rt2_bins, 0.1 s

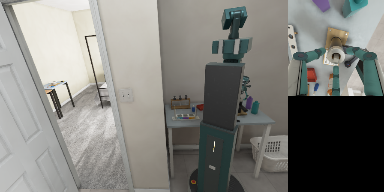R 593 -4 183, 0 0 -100, -94 -33 0, 64, tips 0 -40 152, 35 20 152, -35 20 152. Base. Camera -1124 -257 911, 66 65 -38, 66 -74 -11

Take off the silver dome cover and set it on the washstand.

0 128 128 126 128 128 128 177 128 127 128 129 129 128 126 129 128 128 128 128
